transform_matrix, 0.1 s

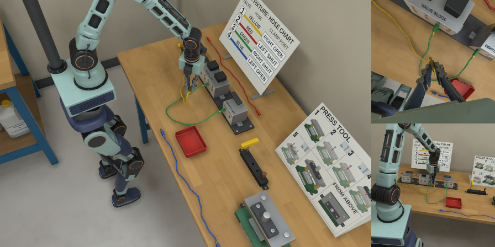R 413 -220 131, 0 1 -100, 62 -78 -1, 13. Camera -121 -1124 1319, 29 51 -81, 88 -48 1
matrix: 0.782 0.623 -0.002 0.413 0.623 -0.782 0.008 -0.220 0.003 -0.007 -1.000 0.131; gripper: 0.013

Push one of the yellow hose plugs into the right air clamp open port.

matrix: 0.910 0.414 0.001 0.422 0.414 -0.910 -0.004 -0.273 -0.001 0.004 -1.000 0.131; gripper: 0.000
